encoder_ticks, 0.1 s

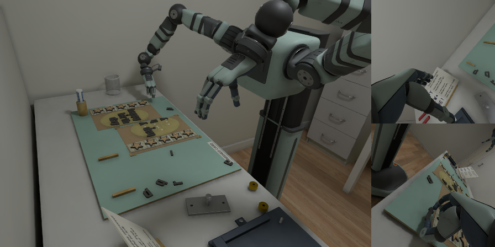R joints 126 52 -25 82 -34 -53 -114, 366 -459 32, 0 0 -100, 14 99 0, 18, tips 14 18 91, 14 60 92, 6 37 54, -8 35 48. L joints 153 52 53 104 70 -11 -40, 504 294 347, 0 0 -100, -100 0 0, 81, tips 13 10 103, 18 -89 104, 3 -89 105, -11 -90 102. Torso joints 745. Base. Camera 807 680 584, -43 -75 -50, -88 47 5
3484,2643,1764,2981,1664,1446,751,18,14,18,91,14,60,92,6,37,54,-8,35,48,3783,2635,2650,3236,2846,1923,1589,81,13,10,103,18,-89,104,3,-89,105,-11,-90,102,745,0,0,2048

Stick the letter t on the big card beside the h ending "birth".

3528,2628,1749,3059,1685,1529,797,3,14,23,89,15,53,90,6,38,53,-8,36,47,3783,2636,2650,3236,2846,1923,1589,81,13,10,103,18,-89,104,3,-89,105,-11,-90,102,745,0,0,2048
